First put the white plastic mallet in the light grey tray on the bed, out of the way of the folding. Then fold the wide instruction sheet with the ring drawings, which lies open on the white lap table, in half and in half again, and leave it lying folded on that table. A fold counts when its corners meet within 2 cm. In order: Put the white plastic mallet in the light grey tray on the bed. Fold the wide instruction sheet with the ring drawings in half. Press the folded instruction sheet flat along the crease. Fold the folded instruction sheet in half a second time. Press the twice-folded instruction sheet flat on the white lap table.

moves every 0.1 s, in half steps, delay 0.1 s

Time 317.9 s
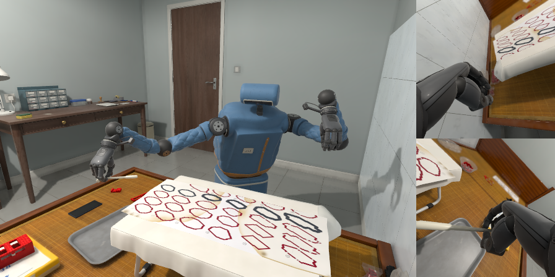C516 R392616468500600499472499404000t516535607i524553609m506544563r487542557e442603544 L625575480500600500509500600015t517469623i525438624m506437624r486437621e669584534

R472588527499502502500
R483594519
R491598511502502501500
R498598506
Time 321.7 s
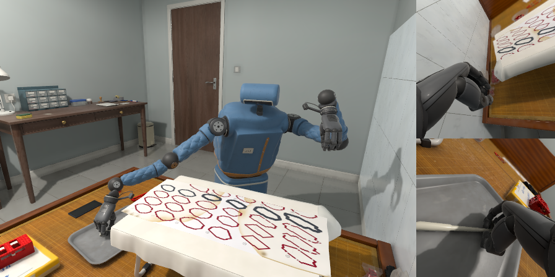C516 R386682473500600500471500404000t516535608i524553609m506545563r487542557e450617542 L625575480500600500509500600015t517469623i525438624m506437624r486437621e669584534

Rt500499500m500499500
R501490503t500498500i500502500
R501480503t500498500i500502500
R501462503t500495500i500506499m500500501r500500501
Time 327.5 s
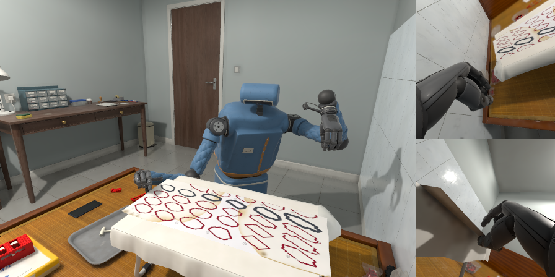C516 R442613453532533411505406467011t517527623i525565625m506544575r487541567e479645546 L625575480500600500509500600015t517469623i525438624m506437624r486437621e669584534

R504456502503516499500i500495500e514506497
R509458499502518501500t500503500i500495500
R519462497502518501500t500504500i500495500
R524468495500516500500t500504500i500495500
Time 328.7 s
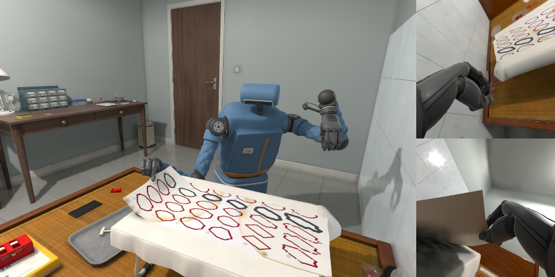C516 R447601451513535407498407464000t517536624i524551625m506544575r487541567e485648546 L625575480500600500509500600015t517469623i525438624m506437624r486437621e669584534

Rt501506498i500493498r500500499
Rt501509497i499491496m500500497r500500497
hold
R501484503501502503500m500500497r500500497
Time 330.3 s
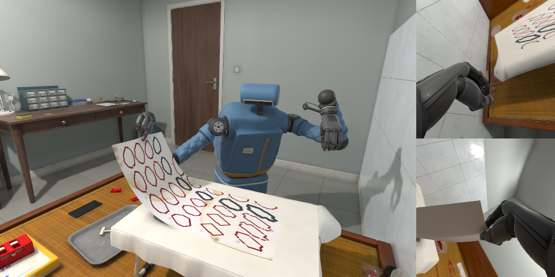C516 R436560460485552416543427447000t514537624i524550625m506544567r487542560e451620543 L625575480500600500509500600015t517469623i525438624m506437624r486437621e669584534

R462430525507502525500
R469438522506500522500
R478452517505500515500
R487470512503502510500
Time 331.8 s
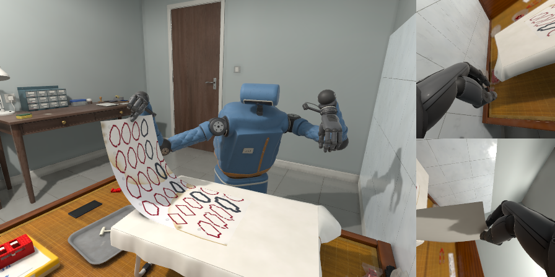C516 R427544466474553420555440442000t514537624i524550625m506544567r487542560e440599545 L625575480500600500509500600025t539462622i527416627m506425628r486431623e669584534

Lt502452461i504468477m500449476r494444475
Lt488470476r497468479
Lt490487491i501496495m500490491
Lt495496497m500495494r499495494
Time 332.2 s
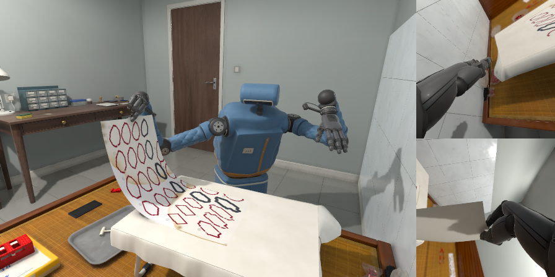C516 R427544466474553420555440442000t514537624i524550625m506544567r487542560e440599545 L625575480500600500509500600029t563401576i533359599m506352606r478359601e669584534

R509496499501500503500 Lt496497498r500498497
R527496487505500509500
R549496475508500516500 Lm500501500
R569494464509500525500 Lm500501500
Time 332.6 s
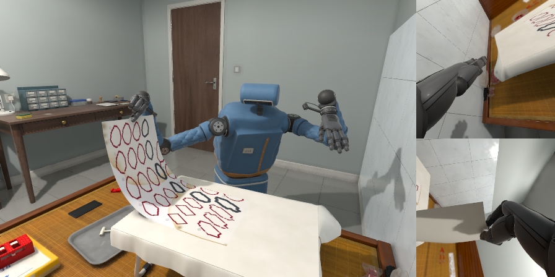C516 R431544463471555421558444440000t514537624i524550625m506544567r487542560e439597545 L625575480500600500509500600027t559397574i533358597m506350605r478356597e669584534

R583494456511502531500 Lm500497495
R591496451515502532500
R591500451515500532500
R587506456514500534500
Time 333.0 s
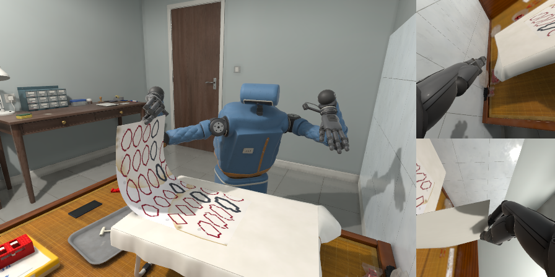C516 R446544454459554427567463435000t514537624i524550625m506544567r487542560e436586547 L625575480500600500509500600026t558397574i533358597m506351607r478356597e669584534

R581512460514500534500
R575520464515500532500
R572526467515500532500 Lm500501500
R571528469514498534500 Lm500497496
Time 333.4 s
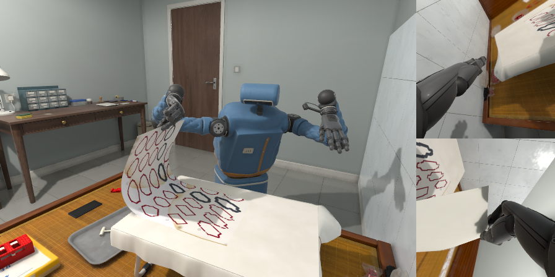C516 R463548444445551434572489432000t514537624i524550625m506544567r487542560e437561548 L625575480500600500509500600026t558397574i533358597m506350606r478356597e669584534

R570528471514498534500
R569530470515498532500
R569532470515498532500
R568534472516500530500
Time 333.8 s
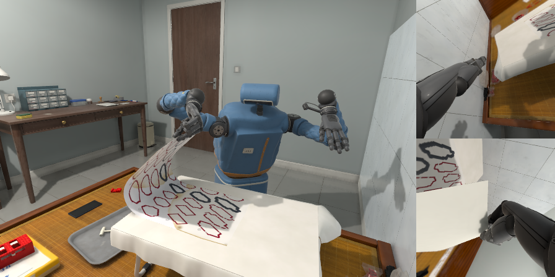C516 R480556435432542440571520433000t514537624i524550625m506544567r487542560e452535540 L625575480500600500509500600026t558397574i533358597m506351606r478356597e669584534

R568540472514500529500
R568548472511498526500
R568554472510498523500e573500426
R568556472510498523500e564528418
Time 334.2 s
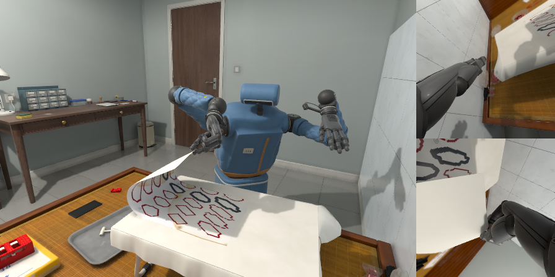C516 R495566428424532444564542436000t514538624i524550625m506544567r487542560e469528526 L625575480500600500509500600026t558397574i533358597m506351606r478356597e669584534

R563560472511500522500e561542419
R563558474509500519500e562550424
R557556476506498518500e556556432
R550552479505498513500e548560442
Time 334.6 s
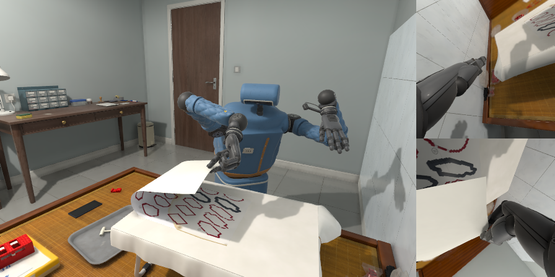C516 R507578422419525446557555440000t514538624i524550625m506544567r487542560e478535514 L625575480500600500509500600026t558397574i533358597m506351606r478356597e669584534

R542550483503500508500e539558453
R536548487500500504500e534558460 Le500500500
R531548487501500503500e530562465
R531546487e534554469
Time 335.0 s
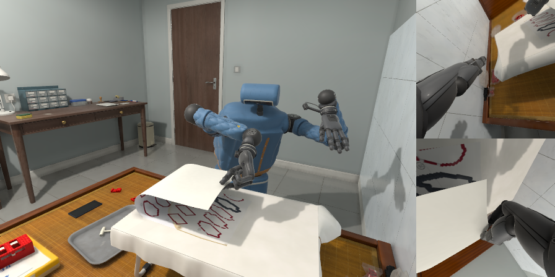C516 R517590417418520447553561442000t514538624i524550625m506544567r487542560e486547503 L625575480500600500509500600026t558397574i533358597m506351606r478356597e669584534

R531544489499498502500e534546475
R531544489e530564474
R525538491501500503500e523582477
R518528494e516582483
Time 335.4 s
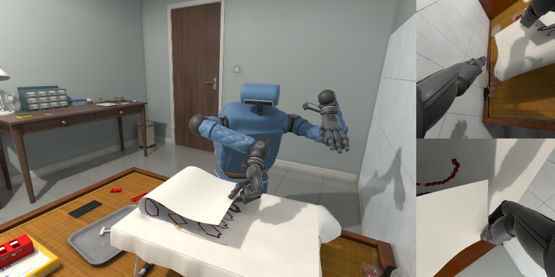C516 R524601414418520446553562442000t514538624i524550625m506544567r487542560e491559498 L625575480500600500509500600026t558397574i533358597m506351606r478356597e669584534

R512516496e511588489
R503510499e507582494
Re505546498
hold
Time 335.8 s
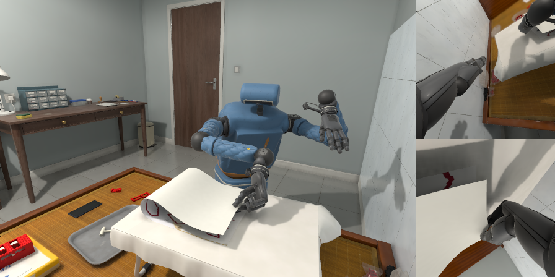C516 R526607413418520447552563443000t514538624i524550625m506544567r487542560e492578495 L625575480500600500509500600026t558397574i533358597m506351606r478356597e669584534

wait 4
R499496502
hold
Rt503508498
Rt503503499i500498499m500500502r500500501
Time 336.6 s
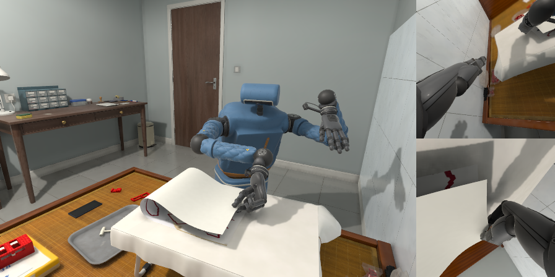C516 R526607412418519447552563443000t514538624i524550625m506544567r487542560e492578495 L625575480500600500509500600026t558397574i533358597m506351606r478356597e669584534

Rt503494500i501509501m500500505r500499504
Rt503487499i502519501m500500506r500500506
Rt503486499i502517500m500500506r500499505
Rt500490500i501516499r500499503
Ri501507499
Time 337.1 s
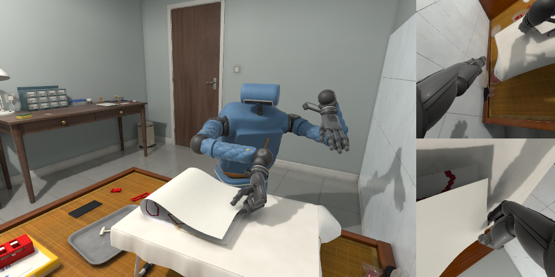C516 R526606412418519447552563443009t517527623i525563626m506544573r487541565e492578495 L625575480500600500509500600026t558397574i533358597m506351606r478356597e669584534

Rr500500501
hold
hold
hold
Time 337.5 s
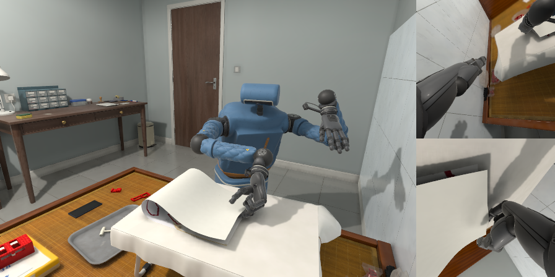C516 R526606412418519447552563443017t517522624i526570625m506544575r487540567e492578495 L625575480500600500509500600026t558397574i533358597m506351606r478356597e669584534

hold
R501496503
R510494502497494501500
R519490501495486502500e500494500
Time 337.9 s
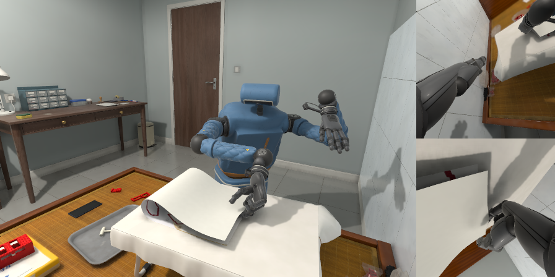C516 R527606412418519446552563443017t517522624i526570625m506544575r487540567e492578495 L625575480500600500509500600026t558397574i533358597m506351606r478356597e669584534

R523484501492478503500e493484501
R525478502488474502500e485478505
R523464503487476495500e480466507
R514446502486480488500e477456510
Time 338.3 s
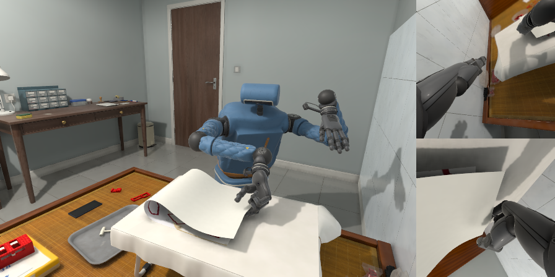C516 R532604412426514434559561447017t517522624i526570625m506544575r487540567e489574496 L625574480500600500509500600026t558397574i533358597m506351606r478356597e669584534

R506428502485488479500e475450514
R498418506487496473500e477454514
R491416507491502470500e478474512
R484418508491506468500
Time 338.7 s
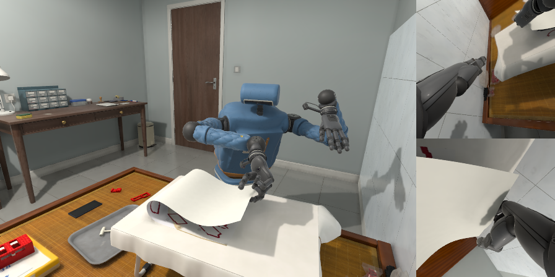C516 R534589412435516425572545447017t517522624i526570625m506544575r487540567e483563500 L625575480500600500509500600026t558397574i533358597m506351606r478356597e669584534

R481420509491508468500
R483424510492508471500
R486438507495508476500
R489454506497506481500
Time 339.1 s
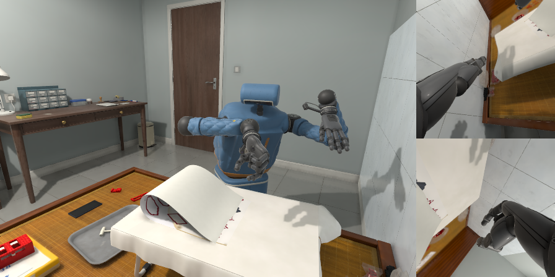C516 R530571414437528428578522441017t517522624i526570625m506544575r487540567e477557504 L625574480500600500509500600026t558397574i533358597m506351606r478356597e669584534

R494474504498504488500
hold
hold
hold
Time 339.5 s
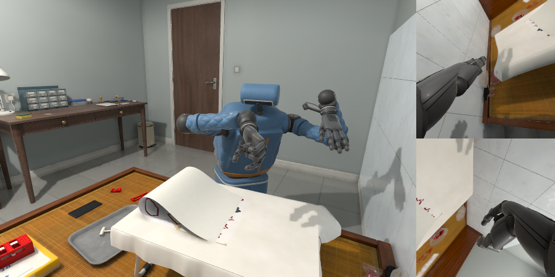C516 R528567414437532429577515438017t516522624i526570625m506544575r487540567e476557504 L625575480500600500509500600026t558397574i533358597m506351606r478356597e669584534

hold
hold
R499498502
hold
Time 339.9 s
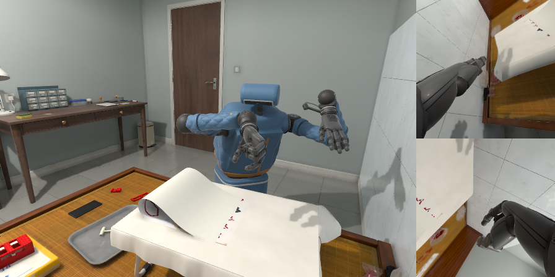C516 R528567414437532429577515438017t516522624i526570625m506544575r487540567e476557504 L625575480500600500509500600026t558397574i533358597m506351606r478356597e669584534

hold
hold
hold
R498496504
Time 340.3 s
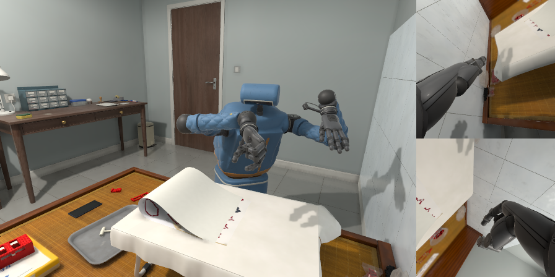C516 R528567414437532429577515439017t516522624i526570625m506544575r487540567e476557504 L625575480500600500509500600026t558397574i533358597m506351606r478356597e669584534

R496492505498502499500
R492488503
R488486504496504498500e498492504
R482482506494506498500e498486506
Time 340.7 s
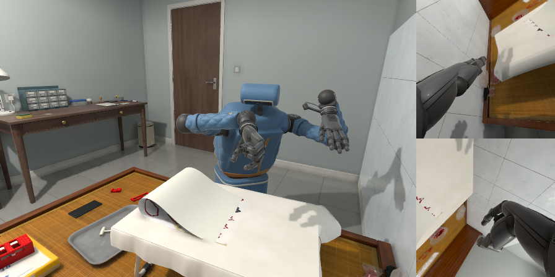C516 R527566414436531429577514437017t516523624i526570625m506544575r487540567e475556505 L625575480500600500509500600026t558397574i533358597m506351606r478356597e669584534

R478478506493506495500e491480511
R472478506493508495500e490476513
R466474508494510493500e489474515 Le500506500
R459472509492512492500e485474520
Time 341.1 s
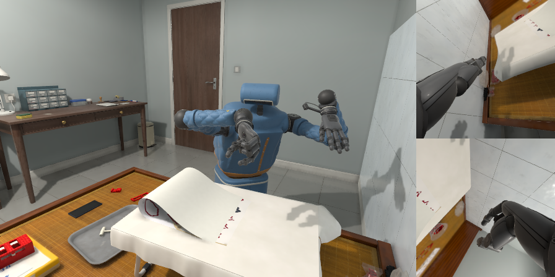C516 R522563415434530431574510433017t516522624i526570625m506544575r487540567e473552508 L625575480500600500509500600026t558397574i533358597m506351606r478356597e669584534

R452472511491512490500e485472522
R447472513492514488500e483470525
R441474512492516488500e482470529
R434474514491516485500e477472534
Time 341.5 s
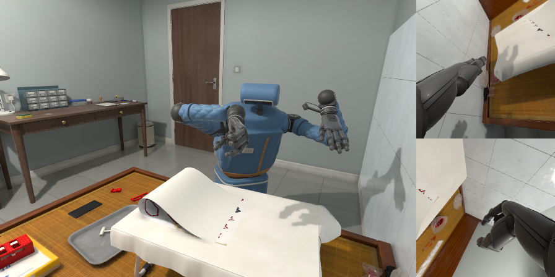C516 R512557417430531436567500426017t516522624i526570625m506544575r487540567e468545514 L625575480500600500509500600026t558397574i533358597m506351606r478356597e669584534

R428476518490518483500e477474536
R423480520491518481500e475474540
R419484523491518479500e473480541
R418488527490520477500e473484541
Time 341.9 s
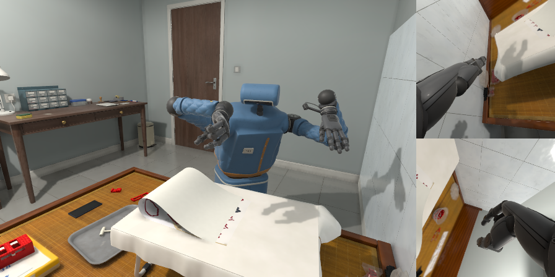C516 R493553421426537444555484418017t516522624i526570625m506544575r487540567e459538526 L625574480500600500509500600026t558397574i533358597m506351606r478356597e669584534

R415494528491520475500e474486543
R415500532490520472500e473490545
R417508533491520470500e474496543
R421514535491520468500e474500541
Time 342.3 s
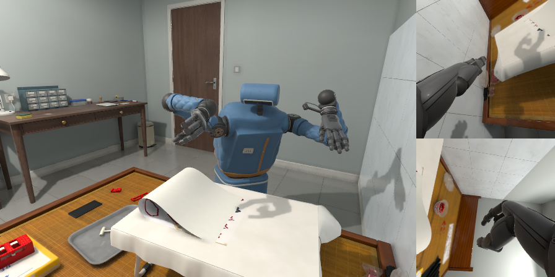C516 R476553427426547451539470413017t516522624i526570625m506544575r487540567e454536535 L625575480500600500509500600026t558397574i533358597m506351606r478356597e669584534

R425520534492518466500e475504540
R432524535492518466500e476508538
R440530536492518466500e477510534
R447534534493516465500e480512533
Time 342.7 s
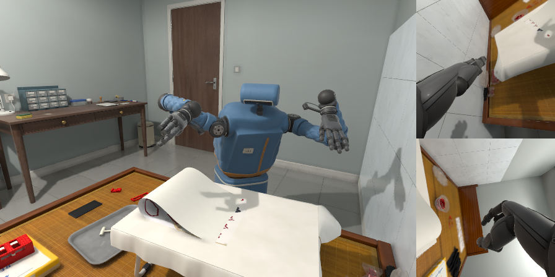C516 R458560435436563457514455412017t516522624i526570625m506544575r487540567e445539548 L625575480500600500509500600026t558397574i533358597m506351606r478356597e669584534

R455538531495514465500e482516529
R463542528494514467500e482520523
R472540527494512467500e483520519
R477538525495512470500e487520516
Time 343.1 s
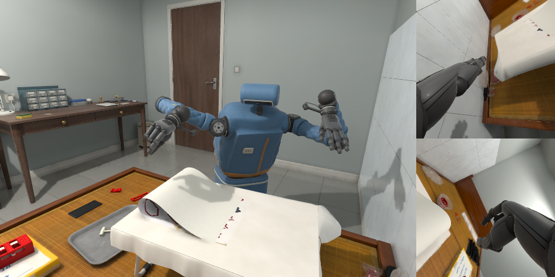C516 R449570442450576459492449414017t516522624i526570625m506544575r487540567e440544556 L625574480500600500509500600026t558397574i533358597m506351606r478356597e669584534

R485538522497510471500e489522511
R492538518496508472500e488524508
R495532517497508475500e489524506
R498528514498506478500e491524501
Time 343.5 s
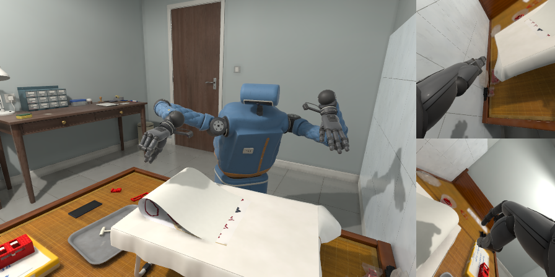C516 R446579446466585459474450417017t516522624i526570625m506544575r487540567e437548560 L625574480500600500509500600026t558397574i533358597m506351606r478356597e669584534

R502526512497504481500e492524499
R503520510498504484500e493522497
R503516508499504487500e494520493
R504512506499502491500e496516494
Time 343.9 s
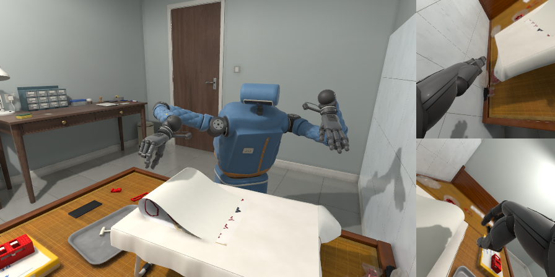C516 R447585447476588459465452419017t516522624i526570625m506544575r487540567e436551561 L625574480500600500509500600026t558397574i533358597m506351606r478356597e669584534

R502506505499502493500
R502502505
hold
hold
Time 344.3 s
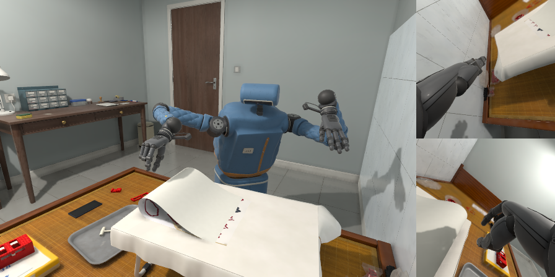C516 R447588448480589459461454420017t516522624i526570625m506544575r487540567e436552561 L625575480500600500509500600026t558397574i533358597m506351606r478356597e669584534

hold
Rt501501500i500502500
Rt521506500i501511501m500500510r500499503
Rt543528490i504541495m500517537r500502522
Rt550548474i506559482m500565548r498535550
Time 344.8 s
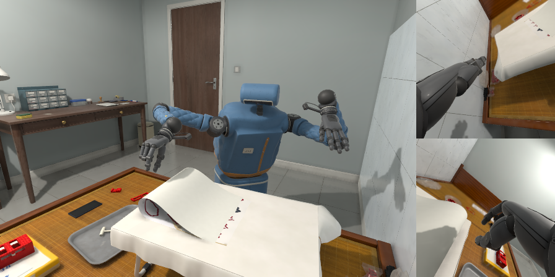C516 R447588448480589459461454420018t528525624i526577626m506543581r487540569e436552561 L625575480500600500509500600026t558397574i533358597m506351606r478356597e669584534

Rt531561460i506551477m500598522r493587538
Rt497557459i504532478m500591488r491596509
Rt486536474i502515487
Rt488515489i501509492
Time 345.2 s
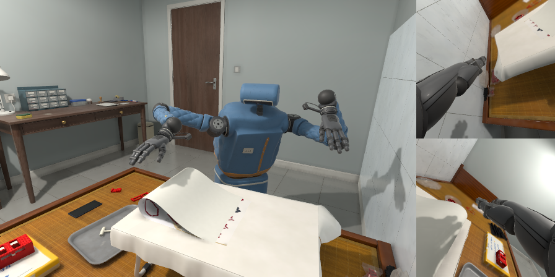C516 R447588448480589459461454420029t564598577i533639601m506648606r479634607e436552561 L625575480500600500509500600026t558397574i533358597m506351606r478356597e669584534

Rm500505495r499509492
R502504501t497502498r499506494 L496500500500502500500
R510526491t498502499i500501498 L481508494497508501500e502502501
R518550482 L460518488495514502500e507500503
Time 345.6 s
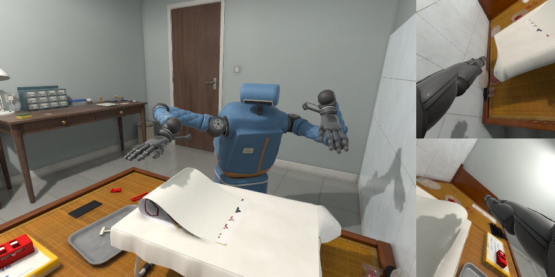C516 R448589448480589458461454420029t559602574i533643597m506653601r478643598e436553561 L624575479500600500510500599026t558397574i533358597m506351606r478356597e669584534

R523570475 L441528480492520503500e507496503
R524578473i500501498 L428534475490524504500e502498501
R519574480 L423538473489526506500e485516494
R513564488 L419540471491528507500e468532489
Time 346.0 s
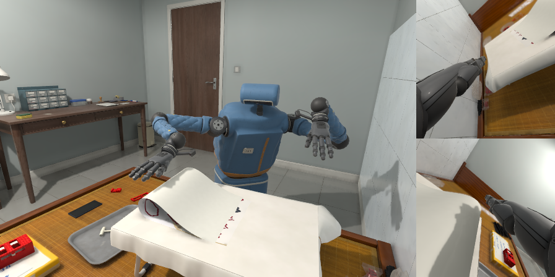C516 R453607441480589459461454420027t558603574i533641599m506653601r478644597e435567551 L607583473497600493529508596026t558397574i533358596m506350606r478356597e668584534

R510556496 L417542470489528506500e458536487
R506552500 L414540471489528506500e458536487
R506546500 L417540470489528506500
R509540499 L418542468489528506500
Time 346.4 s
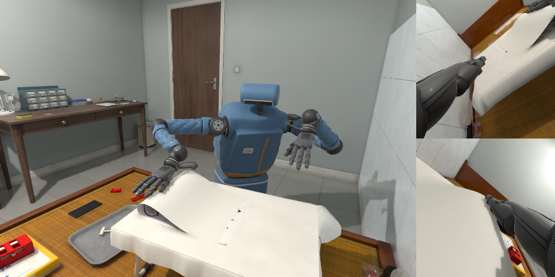C516 R455620440480589459461454420027t558603574i533641600m506653601r478644597e435574548 L588593466490599487548516586026t558397574i533358596m506350606r478356597e659591531

R513522495 L417540470489528506500
R516508492 L418540473489528506500
R516500492 L421540472489526506500e449514492
R513496495 L423542471491520505500e456490491
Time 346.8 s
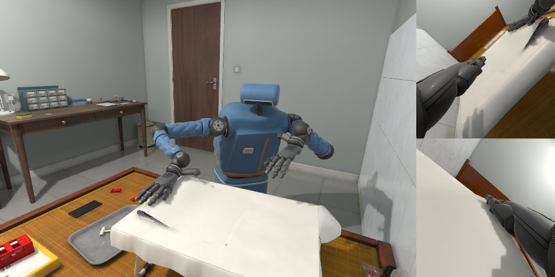C516 R457624438480589459461454420027t558603574i533641600m506653601r478644597e436579546 L571602460484597483563523574026t558397574i533358596m506350606r478356597e650595529

L428540470492514503500e460472488
L434538471495508502500e458466487
L442538474e449470488
L447534476e445476492
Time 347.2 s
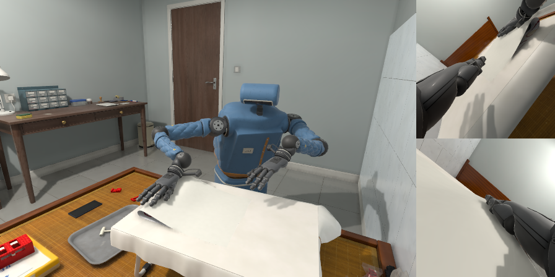C516 R458624437480589459461454420027t558603574i533641600m506653601r478644597e437581545 L553613452481596481569527567026t558397574i533358596m506350606r478356597e638589526

L458524481e450480497
L473516487e462486497
L489506495
hold
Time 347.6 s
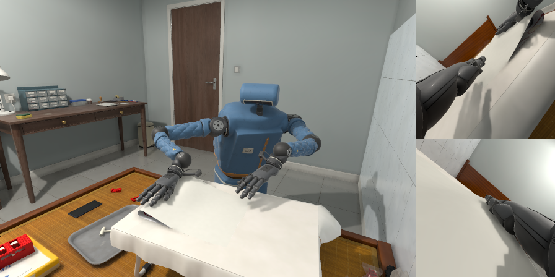C516 R458624437480589459461454420027t558603574i533641600m506653601r478644597e437581545 L547617449480596481569527567026t558397574i533358596m506350606r478356597e631585526

hold
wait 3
L502494505
hold
L502494505
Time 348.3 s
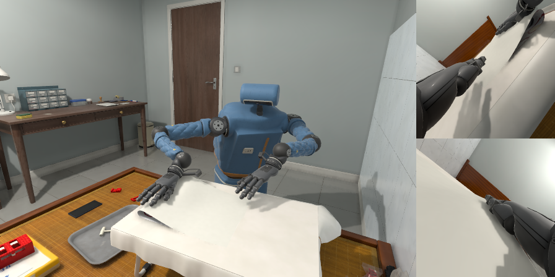C516 R458624437480589459461454420027t558603574i533641600m506653601r478644597e437581545 L547617449480596481569528567026t558397574i533358596m506350606r478356597e631585526

hold
hold
hold
L496508500e485498500
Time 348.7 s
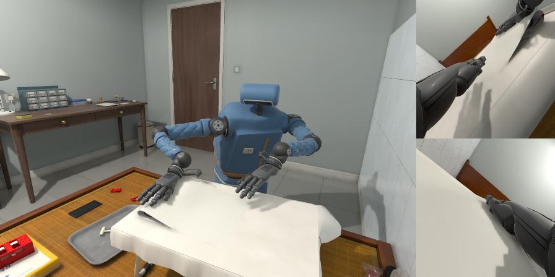C516 R458624437480589459461454420027t558603574i533641600m506653601r478644597e437581545 L547617449480596481569528567026t558397574i533358596m506350606r478356597e631585526

L487520499e478496502
L485528500e476500501
L487532499e476504501
L494528500e480510501
